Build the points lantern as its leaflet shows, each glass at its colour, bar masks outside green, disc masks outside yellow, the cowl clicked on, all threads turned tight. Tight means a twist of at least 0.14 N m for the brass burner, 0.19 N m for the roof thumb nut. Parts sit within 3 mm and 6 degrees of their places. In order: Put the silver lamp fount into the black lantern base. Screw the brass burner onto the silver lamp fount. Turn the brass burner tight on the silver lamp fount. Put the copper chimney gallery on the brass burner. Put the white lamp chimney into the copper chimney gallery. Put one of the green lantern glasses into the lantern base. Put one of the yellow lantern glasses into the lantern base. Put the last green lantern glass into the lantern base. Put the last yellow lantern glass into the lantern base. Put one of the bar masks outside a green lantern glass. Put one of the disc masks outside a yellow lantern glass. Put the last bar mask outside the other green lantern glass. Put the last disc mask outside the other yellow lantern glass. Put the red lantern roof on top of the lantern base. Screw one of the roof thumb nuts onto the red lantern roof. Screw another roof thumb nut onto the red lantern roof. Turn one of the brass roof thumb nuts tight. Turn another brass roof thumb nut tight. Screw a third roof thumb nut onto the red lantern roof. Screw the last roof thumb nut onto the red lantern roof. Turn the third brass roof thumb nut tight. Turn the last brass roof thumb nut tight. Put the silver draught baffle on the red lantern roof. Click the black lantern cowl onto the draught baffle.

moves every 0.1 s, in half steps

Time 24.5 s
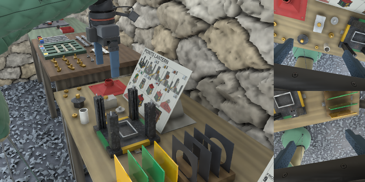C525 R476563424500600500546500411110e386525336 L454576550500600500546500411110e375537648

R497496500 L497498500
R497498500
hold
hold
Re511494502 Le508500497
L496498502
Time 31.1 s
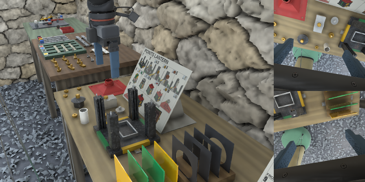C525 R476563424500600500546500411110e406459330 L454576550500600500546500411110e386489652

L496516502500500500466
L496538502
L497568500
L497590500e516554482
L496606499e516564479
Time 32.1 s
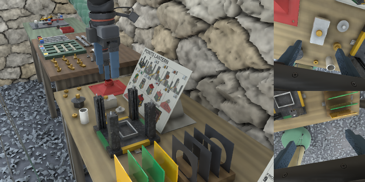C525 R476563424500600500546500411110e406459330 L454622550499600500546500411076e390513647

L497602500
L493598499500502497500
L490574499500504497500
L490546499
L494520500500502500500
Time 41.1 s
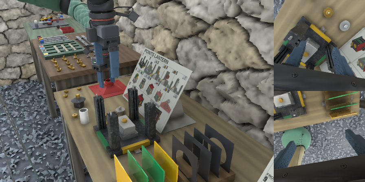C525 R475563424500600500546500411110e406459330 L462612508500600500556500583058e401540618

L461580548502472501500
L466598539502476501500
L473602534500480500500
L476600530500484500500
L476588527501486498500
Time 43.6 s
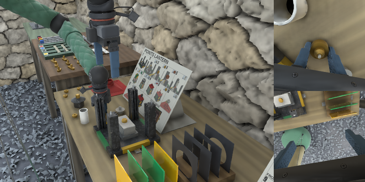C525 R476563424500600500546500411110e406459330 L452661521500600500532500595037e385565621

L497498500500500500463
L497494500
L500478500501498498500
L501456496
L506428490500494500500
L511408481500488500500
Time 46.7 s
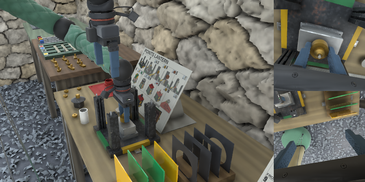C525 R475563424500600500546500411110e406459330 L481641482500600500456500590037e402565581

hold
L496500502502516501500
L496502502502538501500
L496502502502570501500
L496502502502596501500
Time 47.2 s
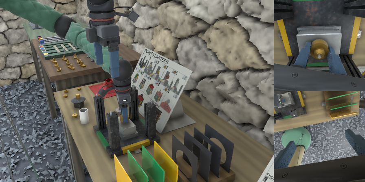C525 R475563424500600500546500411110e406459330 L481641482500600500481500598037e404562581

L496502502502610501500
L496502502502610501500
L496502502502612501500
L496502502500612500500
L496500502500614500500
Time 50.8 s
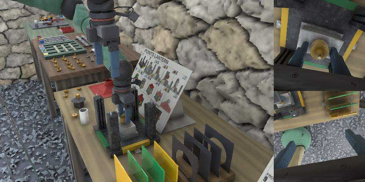C525 R476563424500600500546500411110e406459330 L481641483500600500559500419049e415540582

L497498500501386498500
L497498500501388498500
L497496500500386500500
L497496500500388500500
L496498502500386500500
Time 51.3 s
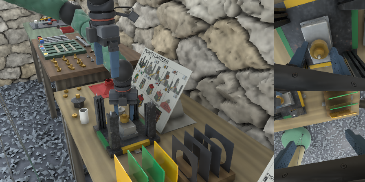C525 R476563424500600500546500411110e406459330 L481641482499600500600501510049e412546582

L497496503501388498500e485540487
L496498502501388498500
L497498500501388498500
L497496500500388500500
L497496500500386500500
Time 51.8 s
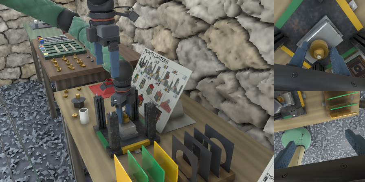C525 R476563424500600500546500411110e406459330 L481641483499600500541500591049e408555582

L497498500501390498500
L497498500501390498500
L497498500500388500500
L497496500500386500500
L497496500501386498500e475544470
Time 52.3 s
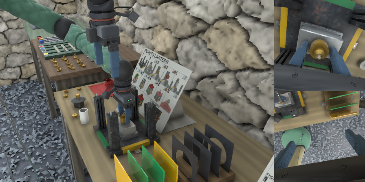C525 R476563424500600500546500411110e406459330 L481641483499600500452500588049e402565580

L497498500501388498500
L497498500501388498500
L497498500501394498500
L496498502500420500500
L497496500500456500500
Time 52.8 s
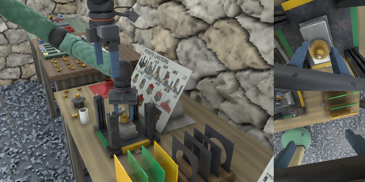C525 R476563424500600500546500411110e406459330 L481642482499600500400499503049e395576576

L499496502500482500500
hold
hold
L497496500501500498460
L497496500501500498460
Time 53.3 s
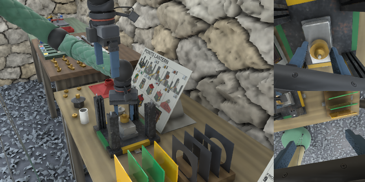C525 R476563424500600500546500411110e406459330 L481642483500600500400500494049e395576576

L497496500500500500460
L497496500500500500463
L497496500500502500500
L497498500498516499500
L497500500498536499500
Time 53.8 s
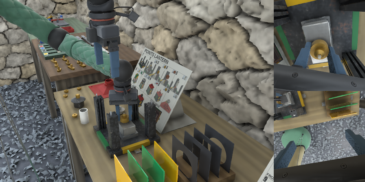C525 R476563424500600500546500411110e406459330 L481641482500600500400500499036e395576576

L497500500500568500500
L497500500500598500500
L496500502500612500500
L497500503500614500500
L497500503500614500500
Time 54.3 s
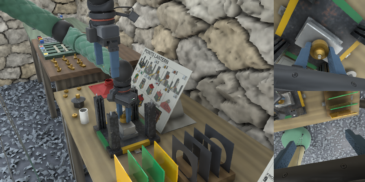C525 R476563424500600500546500411110e407459330 L481642482500600500432500573036e401566580

L497500503500614500500
L497498503500610500500
L497498503500612500500
L497498503500612500500
L496498502500610500500e517474486
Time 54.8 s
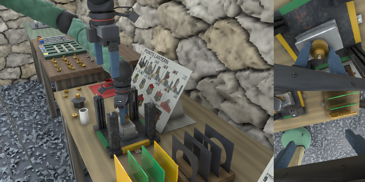C525 R476563424500600500546500411110e406459330 L481642482500600500519500598036e408556582

L497498500500612500500
L497498500500614500500
L497498500500614500500
L497498503500612500500
L497498503500612500500
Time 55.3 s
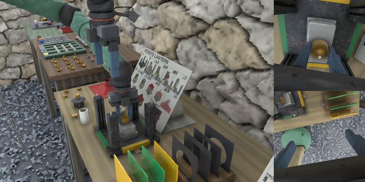C525 R475563424500600500546500411110e407459330 L481642482500600500597500524036e412547582

L497498503500612500500
L499498502500614500500
L499498502500612500500
L499498502500612500500
L497498500500612500500
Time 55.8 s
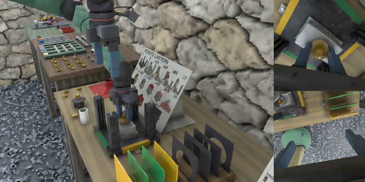C525 R475563424500600500546500411110e406459330 L481642482500600500578500437036e415540581

L497498500500614500500
L497496500500612500500e507494480
L499496502500610500500
L497496500500612500500
L497496500501614498500
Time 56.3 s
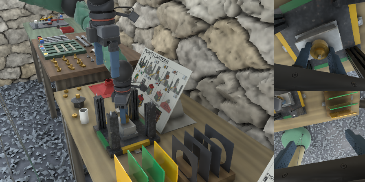C525 R476563424500600500546500411110e406459330 L481642482500600499476499403036e417535580

L497496500500608500500
L499496502500578500500
L499496502500544500500
L499496502501520498500
hold
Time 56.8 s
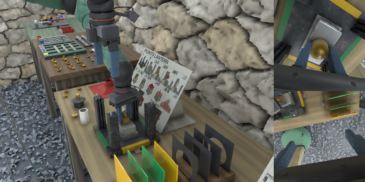C525 R476563424500600500546500411110e406459330 L481642482500600500425499434036e418532579

hold
L496496502500500500513
hold
hold
L497496500
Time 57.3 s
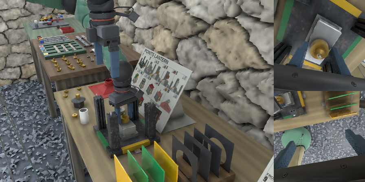C525 R476563424500600500546500411110e406459330 L481642483500600500424500435049e418532580

L497496500500492500500
L497496500500454500500
L497498500500412500500
L497498500501392498500
L497498503501386498500
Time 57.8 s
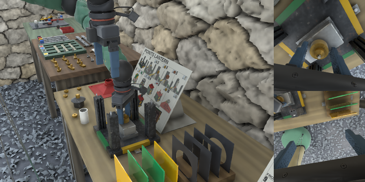C525 R476563424500600500546500411110e406459330 L481642482500600500469500405049e418534580

L496498502500388500500
L497496500500386500500
L499496502500386500500
L497498503501388498500e488536489
L496498502501388498500
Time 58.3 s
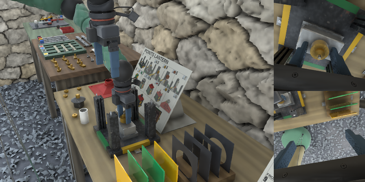C525 R476563424500600500546500411110e406459330 L481642483500600500565501424049e415540581

L497496500498388499500
L497496500498386499500
L497498500500388500500
L497496500501388498500
L497498500501388498500
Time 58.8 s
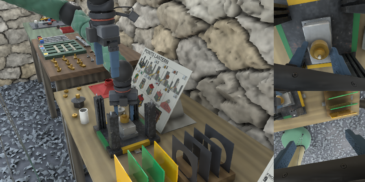C525 R476563424500600500546500411110e406459330 L481642482500600500598500518049e412547582

L497496500500388500500
L496498502500388500500
L497498503501388498500
L497498500501386498500
L497496500500390500500e482542479
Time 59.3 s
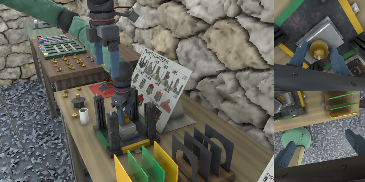C525 R476563424500600500546500411110e406459330 L481642483500600501535500594049e408555582

L497496500500388500500
L497498500500386500500
L497496500501386498500
L497496500501388498500
L497498500501386498500
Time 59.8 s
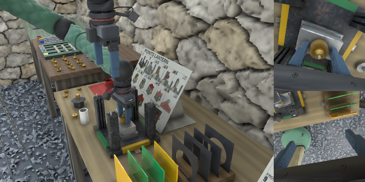C525 R476563424500600500546500411110e406459330 L481642482499600500437500578049e402565580

L497498500500386500500
L497496500500392500500
L497498500501424498500
L497498500501454498500
L499496502500480500500
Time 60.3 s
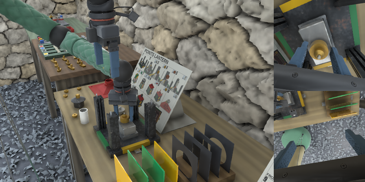C525 R476563424500600500546500411110e406459330 L481642482500600500400500509049e397573577

hold
hold
L497496500500500500460
L497496500500500500460
L497496500500500500460
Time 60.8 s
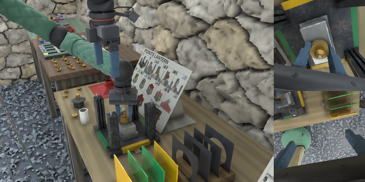C525 R476563424500600500546500411110e406459330 L481642482499600500400499507037e397574577

L496498502501500498490
L496498502500504497490
L497498500500518500490
L497500500500536500500
L499500502500566500500
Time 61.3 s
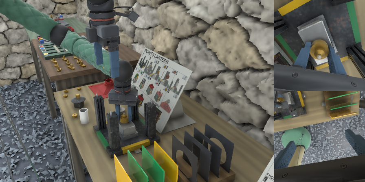C525 R475563424500600500546500411110e406459330 L481642482499600500403499525037e398572577

L497500503500594500500
L497500503498608499500
L497500503500608500500e522468496
L496500502500610500500
L497500500498610499500
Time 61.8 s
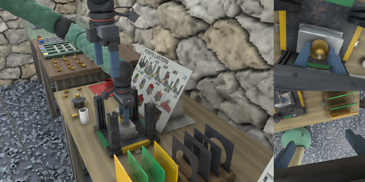C525 R476563424500600500546500411110e406459330 L481642482499600500467499594037e404563580

L497500500500610500500
L499500502500610500500
L499500502500612500500
L499500502500612500500
L497500503500610500500
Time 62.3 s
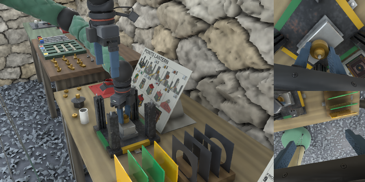C525 R475563424500600500546500411110e406459330 L481642482500600501563500578037e409553582

L497500503500610500500
L497498503499608502500
L499498502499608502500
L497498500500610500500
L496498502500612500500
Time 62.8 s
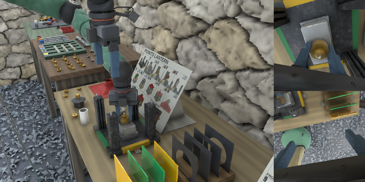C525 R476563424500600500546500411110e406459330 L481642482500600500599500490037e413545582

L496498502500612500500
L497498500500610500500
L497498500500608500500
L497498500500612500500
L499498502502612501500e506492478
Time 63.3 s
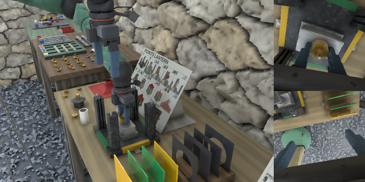C525 R476563424500600500546500411110e406459330 L481642482500600500544499410037e416538581

L499498502502610501500
L499498502500612500500
L496498502500610500500
L497498503501610498500
L499498502500604500500
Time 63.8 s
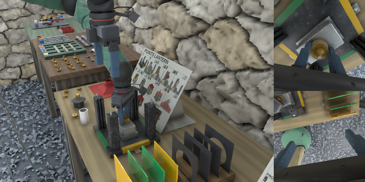C525 R476563424500600500546500411110e406459330 L481642482500600499457499410037e418534580

L499498502500578500500
L497496500501546498500
L497496500501520498500
hold
hold
L497496500500500500512
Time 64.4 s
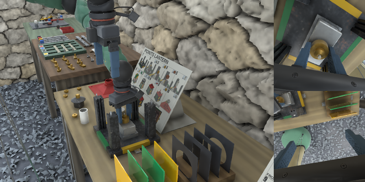C525 R476563424500600500546500411110e406459330 L481642482500600500425500434037e418532579

hold
hold
hold
L497498503500492500500
L497498503500456500500
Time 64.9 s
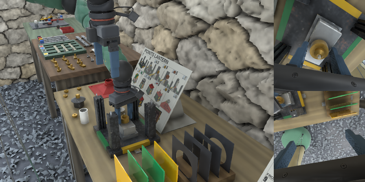C525 R476563424500600500546500411110e406459330 L481642482500600500426499432049e418532579

L499496502501418498500
L497496500501402498500
L497498500500396500500
L496498502500396500500
L496498502500394500500
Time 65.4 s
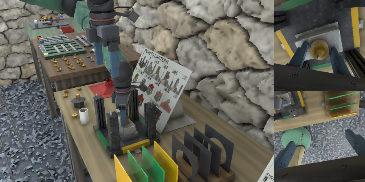C525 R476563424500600500546500411110e406459330 L481642483500600500502500400049e417535580

L497496500500394500500
L499496502501398498500
L497498500501394498500e487534491
L497496500498394499500
L496498502498398499500
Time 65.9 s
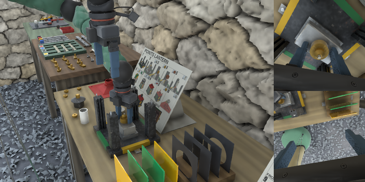C525 R476563424500600500546500411110e406459330 L481642482500600500578500437049e415542581

L497496500501396498500
L497498500500396500500
L497496500500394500500
L496498502500396500500
L499496502501396498500
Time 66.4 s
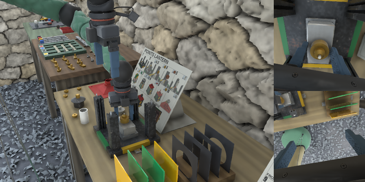C525 R476563424500600500546500411110e406459330 L481642482500600500593500536049e412548582

L497498503501394498500
L497496500500396500500
L497496500500396500500
L497498500500394500500
L497498500501398498500
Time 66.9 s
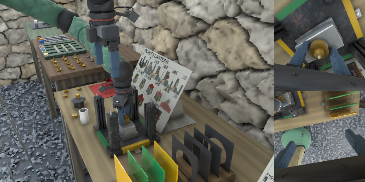C525 R476563424500600500546500411110e406459330 L481642483499600500523500597049e408555582

L497498500501396498500e482540479
L497496500501396498500
L494498500500400500500
L497496500500428500500
L497496500500458500500
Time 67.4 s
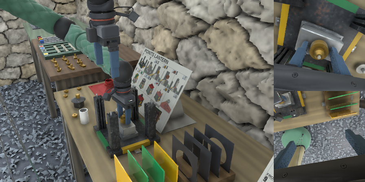C525 R475563424500600500546500411110e406459330 L481642483499600500440499580049e403564580

L497496500500480500500
hold
hold
L499496502501502498460
L499496502501502498460
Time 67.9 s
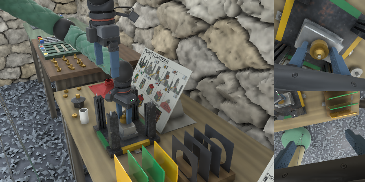C525 R476563424500600500546500411110e406459330 L481642483499600500434499575049e402565580

L497496500498500499460
L497498500498500499462
L497498500500502500500
L497498500500516500500
L496500502500536500500
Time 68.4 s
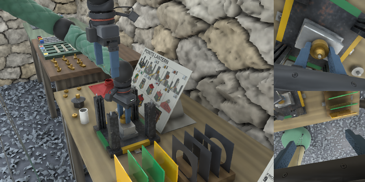C525 R476563424500600500546500411110e406459330 L481642482500600500437499578037e403564580

L496500502500564500500
L496500502499588502500
L497500500499600502500
L497500500500604500500
L497498500498604499500
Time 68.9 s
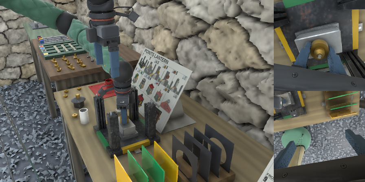C525 R475563424500600500546500411110e406459330 L481642482500600501510499600037e407557581

L496498502500604500500
L497498503500604500500
L499498502499600502500
L499498502500602500500
L496498502500604500500
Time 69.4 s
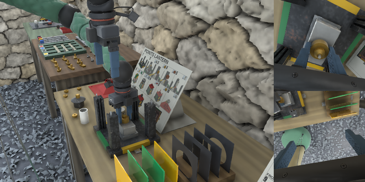C525 R476563424500600500546500411110e406459330 L481642482500600501581500559037e412548582

L496498502500604500500
L497498503499602502500
L497498503499602502500
L497498503500604500500e509490481
L497498500500602500500
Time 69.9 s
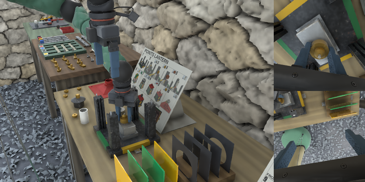C525 R476563424500600500546500411110e406459330 L481642482500600500591500460037e414542582

L497498500500602500500
L497498500500602500500
L499498502500602500500
L499498502502604501500
L499498502501600498500
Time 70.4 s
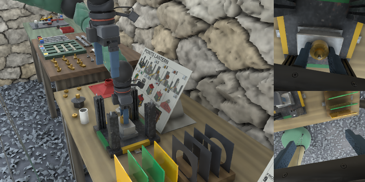C525 R476563424500600500546500411110e406459330 L481643482500600500522500402037e417537580

L497496500500574500500
L496496502500550500500
L496496502500524500500
hold
hold
